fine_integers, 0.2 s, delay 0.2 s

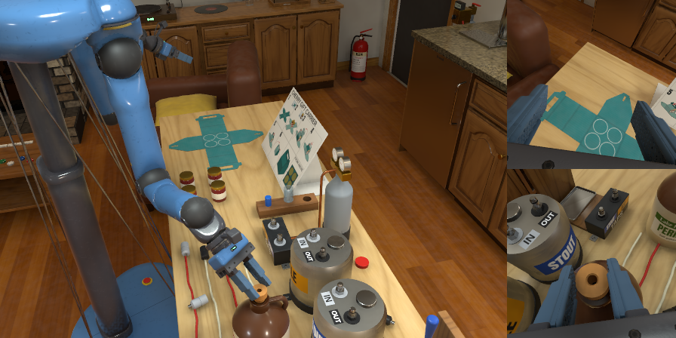R 131 -756 249, 26 -72 -65, -94 -33 0, 35. L 511 372 394, 82 5 -57, 6 -100 -1, 94. Base. Camera -236 -1357 1051, 44 71 -56, 83 -55 -5
13116,-75584,24921,20248,-14302,9404,3541,51053,37249,39414,-27530,-833,-14394,9400,0,0,0

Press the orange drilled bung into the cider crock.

13083,-75504,23585,20246,-14316,9401,3135,51059,37263,39408,-27532,-837,-14396,9400,-7,-3,3
